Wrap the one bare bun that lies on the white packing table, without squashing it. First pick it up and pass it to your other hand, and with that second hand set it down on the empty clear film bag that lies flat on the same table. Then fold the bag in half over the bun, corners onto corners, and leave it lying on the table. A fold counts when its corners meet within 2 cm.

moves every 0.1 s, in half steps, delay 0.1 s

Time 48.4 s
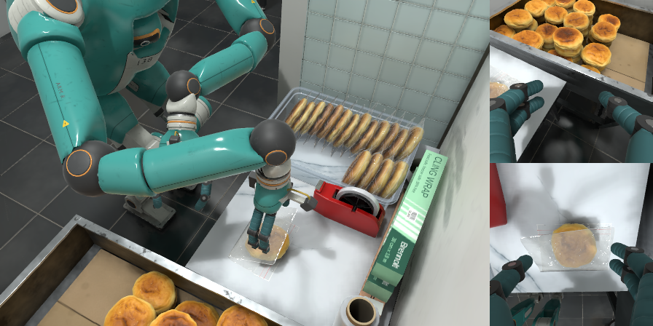C549 R512666353508600502456505410094t500444645i512555646m488556646e433621350 L464661363496564424400500505070t500544646i512457647m488457647e505632471

R504508502506478476500t500508501i500492501m500492501e462518496
R504508500507478477500t500501500i500499500m500498500
R505514498510484476500t500507501i500493501m500493501
R504520493513488475500t500498500i500503500m500502500
R503526490517492480500
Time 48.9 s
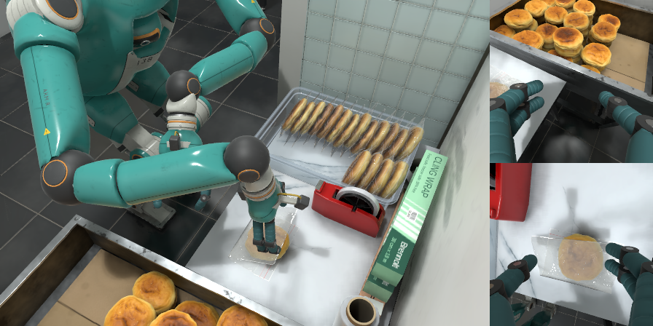C549 R514669353529595513476520405084t500449646i512549647m488550647e422626350 L464661363496564424400500505070t500544646i512457647m488457647e505632471

R502532487519496485500t500497499
R501532489519498489500
R501530489517498493500
R500522491513500496500
R498518495508500497500
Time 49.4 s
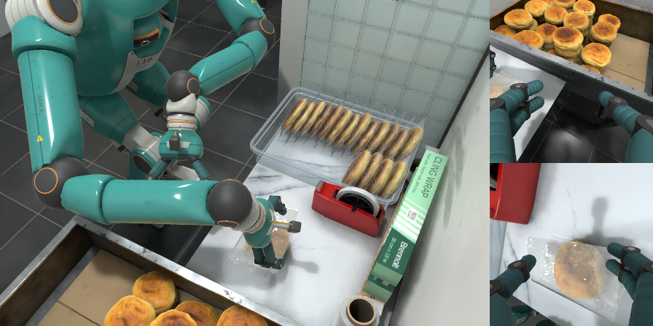C549 R514677350538588529483538409089t500446645i512553647m488553647e420630352 L464661363496564424400500505070t500544646i512457647m488457647e505632471

R499510497
hold
hold
R500500500502500501500
hold
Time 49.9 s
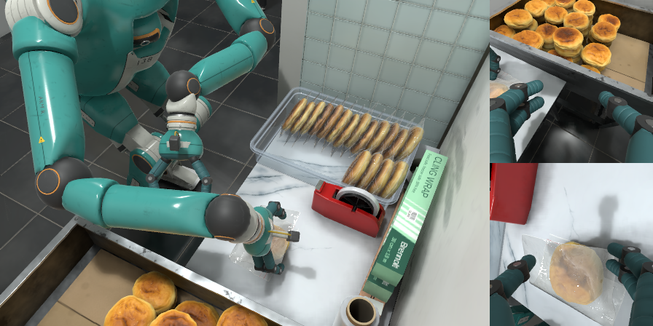C549 R514678350539587532483541410090t500446645i512553647m488553647e420631352 L464661363496564424400500505070t500544646i512457647m488457647e505632471

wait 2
R500502500
R500506500
R500506500
R500506500
R496506498497500501500
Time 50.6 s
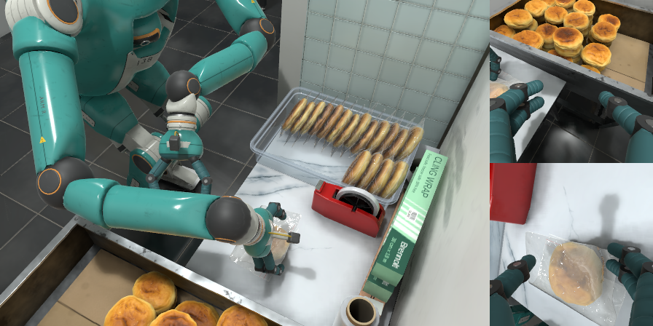C549 R514679350539586532483541410089t500446645i512553647m488552647e420631352 L464661363496564424400500505070t500544646i512457647m488457647e505632471

R495506497496500500500
R494504495496502500500m500502500
R492504494497502501500
R494504495496500503500m500504500
R493504496496500503500
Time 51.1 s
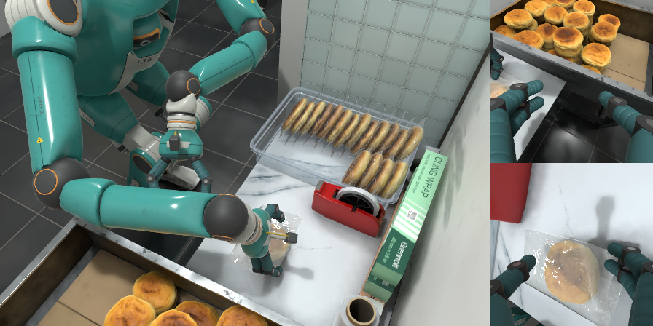C549 R513679349539588528482537409088t500446645i512553647m488550647e418631351 L464661363496564424400500505070t500544646i512457647m488457647e505632471

R493504496497500501500m500505500
R494504495496500500500m500505500
R496504495m500506500
hold
R498504499
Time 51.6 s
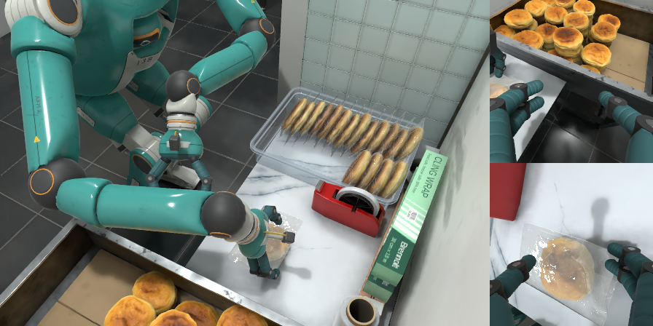C549 R512680348538589525482534408089t500446645i512553647m488552647e417630351 L464661363496564424400500505070t500544646i512457647m488457647e505632471

Rm500506499
R498504499501502503500t500497500i500503500m500509499
R502504501500508504500
R506506501497516505500t500498500m500509499
R508506502495520506500m500508499
R508506502492520507500m500508499
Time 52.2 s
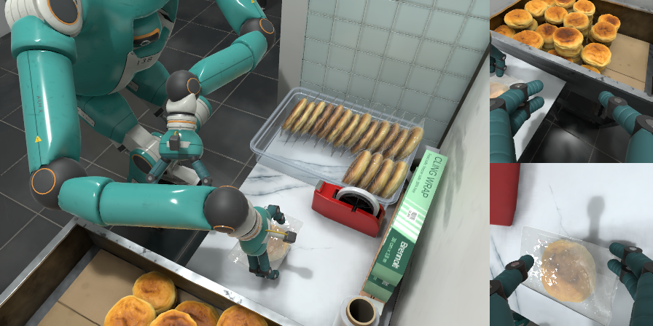C549 R513680348537591521474531409094t500444645i512555647m488555646e418630351 L464661363496564424400500505070t500544646i512457647m488457647e505632471

R510508503489520508500
R511508501486518509500
R508508502486514511500m500503500
R506508501485510512500
R505508503485506512500m500499500
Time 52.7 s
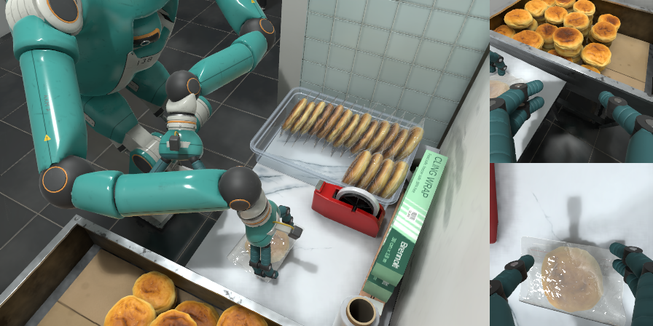C549 R515682348530595502456515411098t500444645i512555647m488562646e423630352 L464661363496564424400500505070t500544646i512457647m488457647e505632471

R505506503485504512500t500501500i500499500m500498501
R504506502486502511500t500508501i500494501m500492502
R504506502488502510500t500515501i500489501m500487502
R501506503491500509500t500519500i500486500m500484501
R502504501492500507500t500513499m500489500
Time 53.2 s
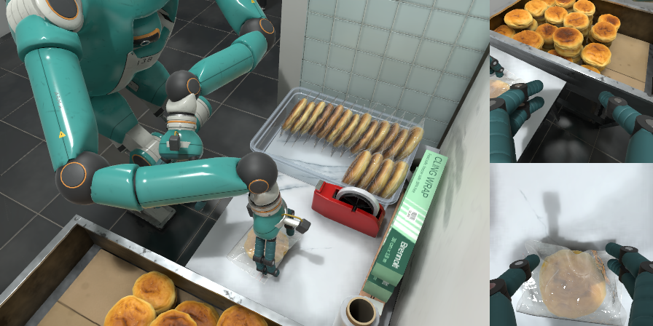C549 R516684348520597490454500411074t500457646i512546648m488550648e429629354 L464661363496564424400500505070t500544646i512457647m488457647e505632471

R502504501495500504500t500504499i500496499m500495499
R502504501i500499499m500498499
R500504500i500497499m500497499
R500504500t500499500i500499500m500498500
Ri500499500m500498500
hold
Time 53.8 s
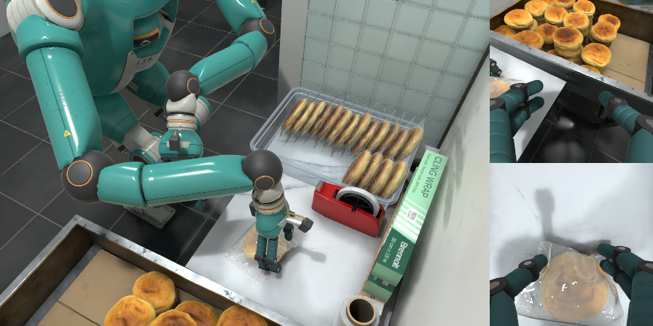C549 R516685348518598487454497411065t500460645i512540646m488544647e431629354 L464661363496564424400500505070t500544646i512457647m488457647e505632471

hold
R499504502
R499506502497500501500
R499508502496500503500
hold
R498506499
R498506499i500499500
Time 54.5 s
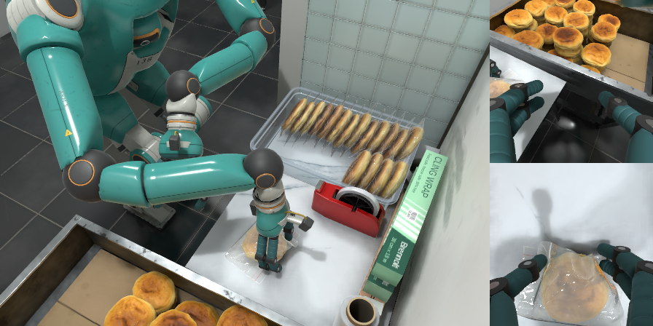C549 R516685348517597486454496412064t500461645i512540646m488544647e431629354 L464661363496564424400500505070t500544646i512457647m488457647e505632471

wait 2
R500506500500500500500
hold
R498508499m500498500
hold
R498508499502500501500
hold
R499508502500500500500t500501500
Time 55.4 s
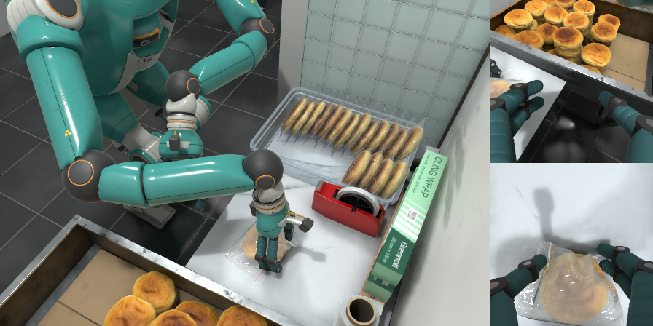C549 R516685348518598487454496411064t500460645i512539646m488543646e431629354 L464661363496564424400500505070t500544646i512457647m488457647e505632471

hold
hold
Rt500482500i500518500m500515500
Rt500474497m500519498
Rt500469494i500516500m500524496
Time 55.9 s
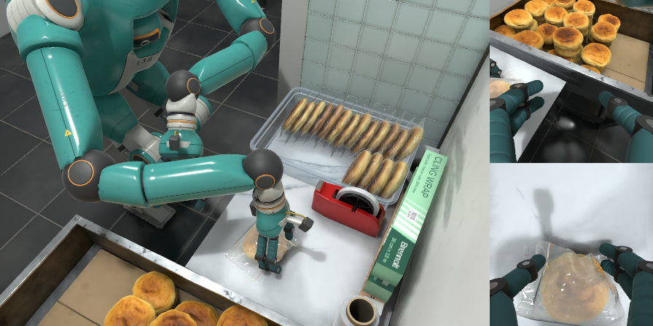C549 R516685348518597487454496411088t500448645i512552647m488554647e431629354 L464661363496564424400500505070t500544646i512457647m488457647e505632471

Rt500473493i500511500m500523495
Rt500498500i500509500
Rt500513504i500509500m500504501
Rt500518505m500496503
Rt500520504m500493504
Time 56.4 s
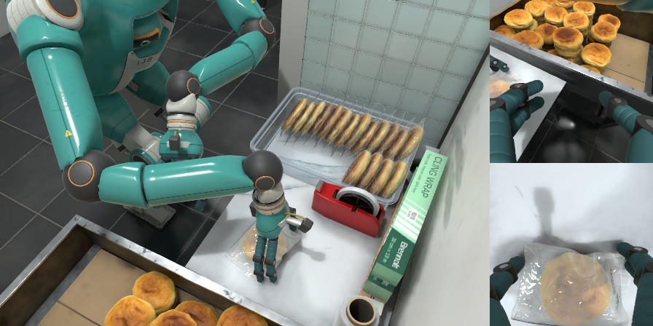C549 R516685349518597487454497411116t500437643i512567647m488573644e431629354 L464661363496564424400500505070t500544646i512457647m488457647e505632471

Rt500527503m500494503
R497506496t500528502
Rt500522500
hold
hold
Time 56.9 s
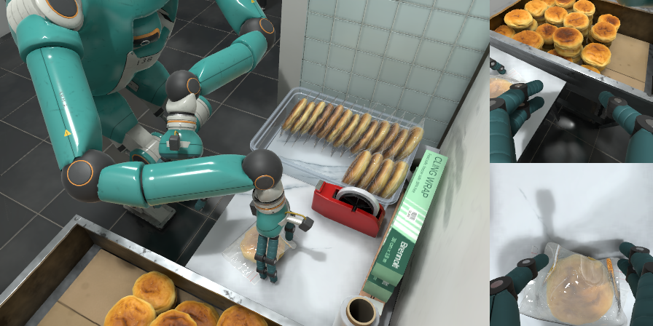C549 R516685349519597488454498411085t500465646i512568647m488567647e431629354 L464661363496564424400500505070t500544646i512457647m488457647e505632471

hold
hold
R498488499
R496474498
R498466495499504502500
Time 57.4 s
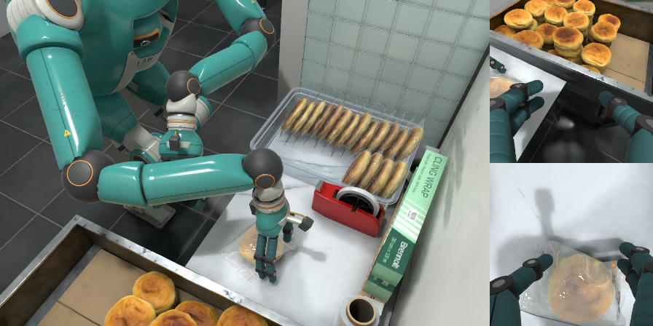C549 R516682348518598487454497411082t500469646i512568647m488567647e431628353 L464661363496564424400500505070t500544646i512457647m488457647e505632471

R497466489501510503500
R497472480504518506500
R495480475504522509500
R497490483502516505500
hold
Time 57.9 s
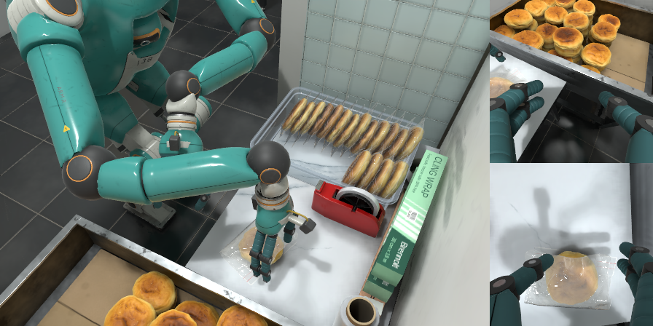C549 R515676344511599487442496419081t500469646i512568647m488567647e434624353 L464661363496564424400500505070t500544646i512457647m488457647e505632471

hold
hold
hold
R500500500
hold
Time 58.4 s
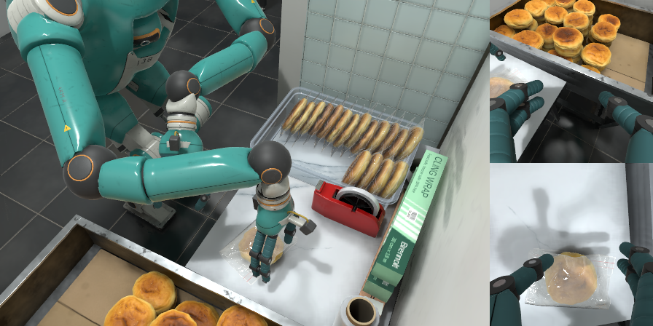C549 R515676344511598487441496419081t500469646i512568647m488567647e434624353 L464661363496564424400500505070t500544646i512457647m488457647e505632471

hold
hold
hold
hold
hold
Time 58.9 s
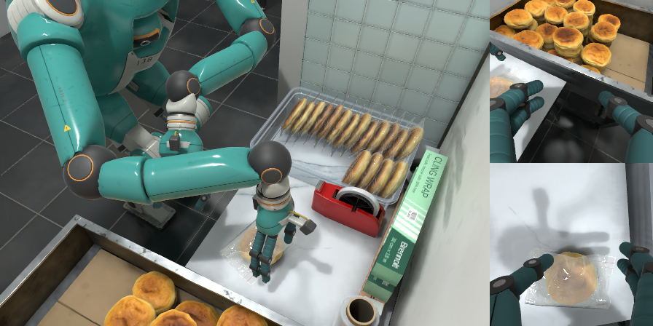C549 R515676344511598487441496419081t500469646i512568647m488567647e434624353 L464661363496564424400500505070t500544646i512457647m488457647e505632471

hold
R503502504508508493500t500471501i500499500m500499500
R506504505515514483500t500466500
R506504505519514481500
R506504505517514484500t500485498
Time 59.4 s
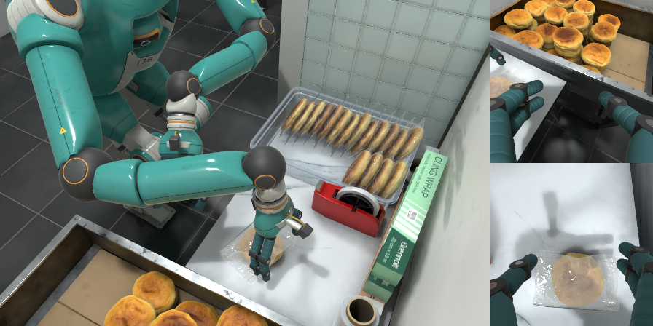C549 R516676345518598493436507423107t500442647i512567647m488566647e432626352 L464661363496564424400500505070t500544646i512457647m488457647e505632471

R504502505510508489500t500493499m500501500
hold
R500500500
hold
R500504500
R500516500
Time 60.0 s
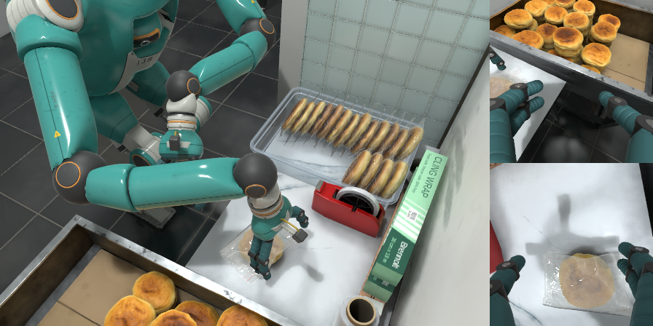C549 R517676345524597499433516427118t500432645i512566647m488567647e428628352 L464661363496564424400500505070t500544646i512457647m488457647e505632471

R499526502
R499522502
R500514500
R501508498
hold
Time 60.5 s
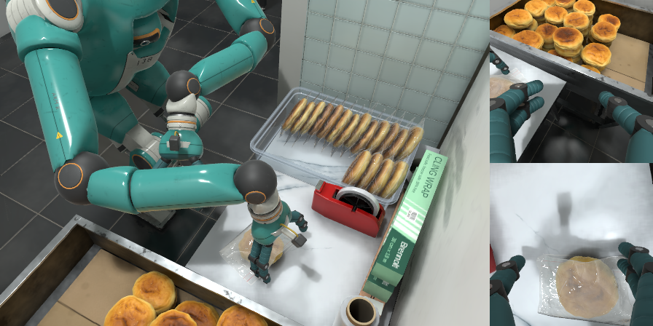C549 R517681346524597499433516427118t500432645i512566647m488567647e428629353 L464661363496564424400500505070t500544646i512457647m488457647e505632471

hold
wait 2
R500502500
R500504500
R499506502
R497506501
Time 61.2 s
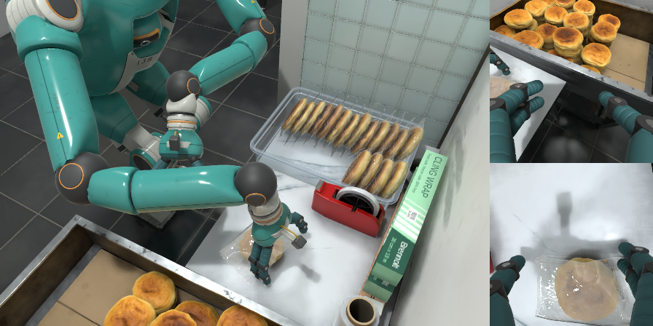C549 R517682346524597498433516427118t500432645i512566647m488567647e428630353 L464661363496564424400500505070t500544646i512457647m488457647e505632471

R495506497
R489506495m500499500
R487506495
R488506496
R489504495m500501500
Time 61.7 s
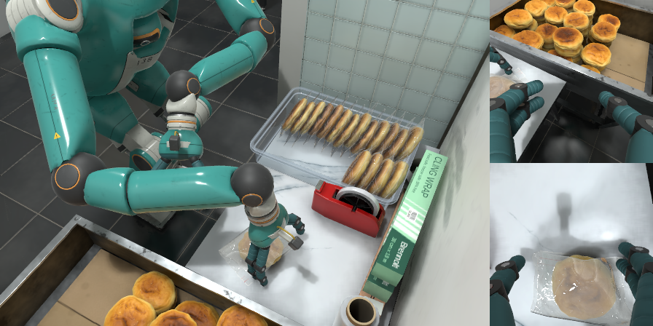C549 R515682345524597498433515427117t500432645i512566647m488566647e426629353 L464661363496564424400500505070t500544646i512457647m488457647e505632471

R491506495
Rm500502500
hold
hold
R498490499m500502499
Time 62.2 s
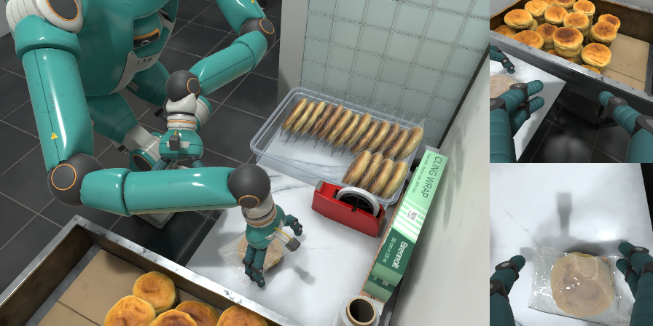C549 R514682344524597498433515427117t500432645i512566647m488566647e426629352 L464661363496564424400500505070t500544646i512457647m488457647e505632471

R496476500504502502500 L502502496
R487476500509500509500m500501500 L513512484502500501500
R475488501516498517500 L525524473503500499500
R470498502520500522500m500499500 L533532463505498498500
R473500504519500521500m500499500 L534532461
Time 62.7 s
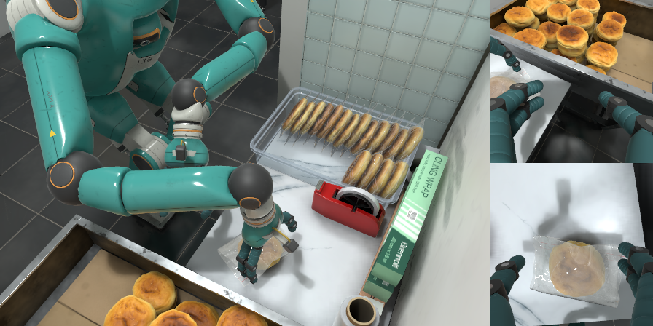C549 R509678345513599508432515429118t500432645i512566647m488568646e427626351 L469665357497566425400500505070t500544646i512457647m488457647e503630468

R483500503511498513500 L534532461504500500500
L534532461504500500500
L532530465504498500500
L527526469
L515514483
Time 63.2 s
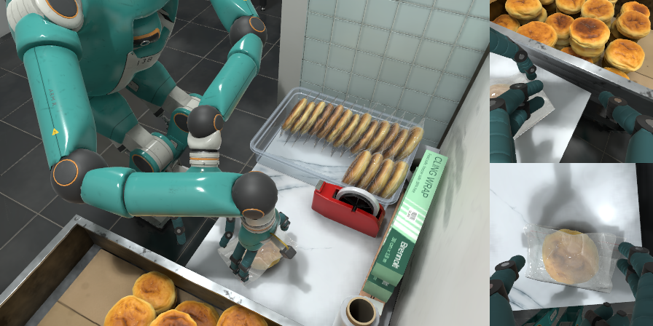C549 R506678345507599513431515429118t500432645i512566647m488567646e429625351 L477673348497569428400500504070t500544646i512457647m488457647e499626463

L505504496
hold
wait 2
R501508498 L498508499
R499516497 L498516499
R499516497 L498520499
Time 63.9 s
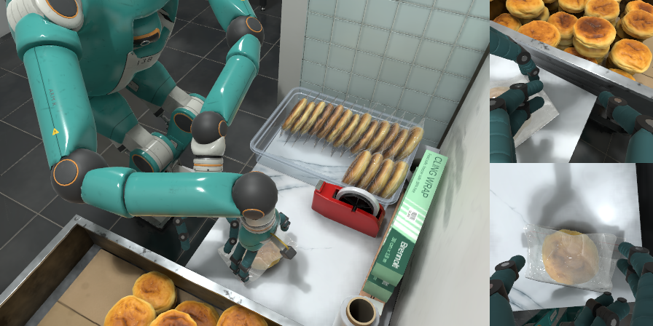C549 R506679345507599513431515429118t500432645i512566647m488567646e429626351 L478676347497569428400500504070t500544646i512457647m488457647e497626461

R501512498 L500520500
R501508498 L500518500
R498506499 L501514498
L500512500
R500502500 L500510500
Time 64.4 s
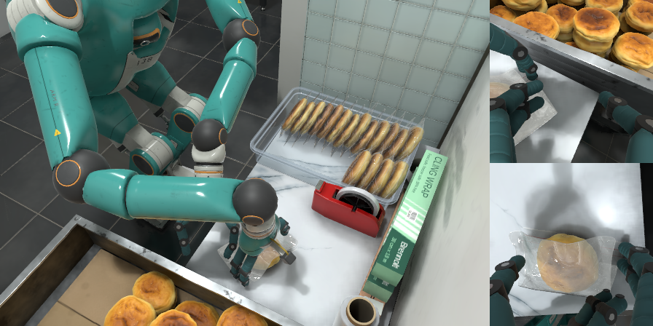C549 R506682344507599513431515429118t500432645i512566647m488567646e429626352 L478680346497569428400500504070t500544646i512457647m488457647e495627461

L498504499
hold
hold
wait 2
R500504500
R500506500
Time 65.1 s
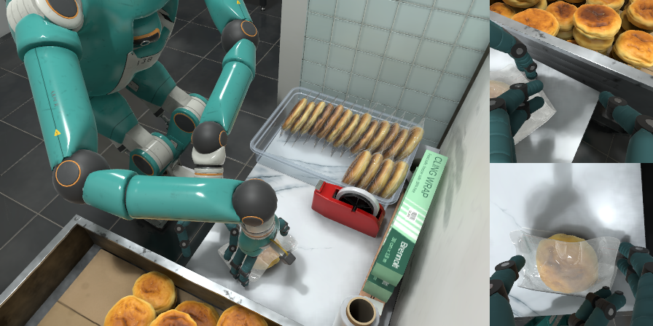C549 R506683344507599513431515429118t500432645i512566647m488567646e429626352 L478681346497569428400500504070t500544646i512457647m488457647e494627461

R500508500
hold
hold
L500502500
L500506500
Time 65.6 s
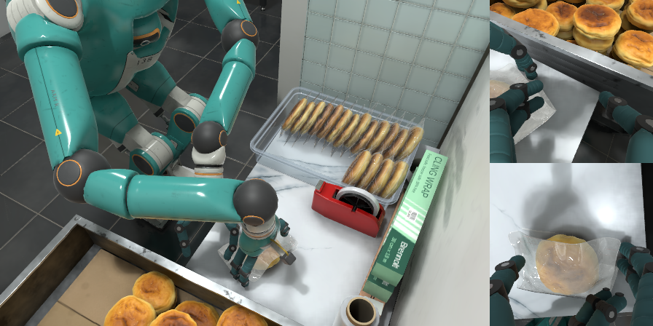C549 R506683344507599512431514429118t500432645i512567647m488567646e429626352 L478681346497569428400500504070t500544646i512457647m488457647e494627461

L500508500
hold
Ri500501500
L500502500
L500504500
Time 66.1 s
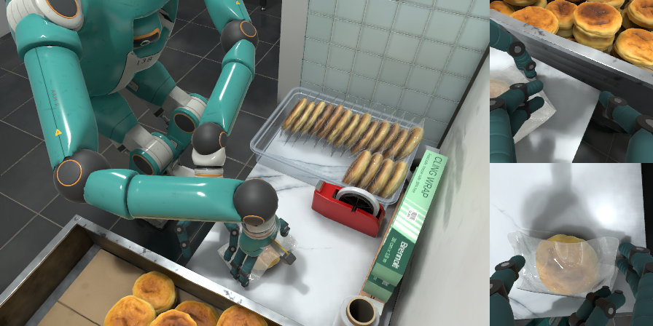C549 R506683344507599512431514429118t500432645i512567647m488567646e429626352 L477682347497569428400500504070t500544646i512457647m488457647e494628461

L498504504
L496504507
L495504511
L495504511
Ri500499500 L495504511
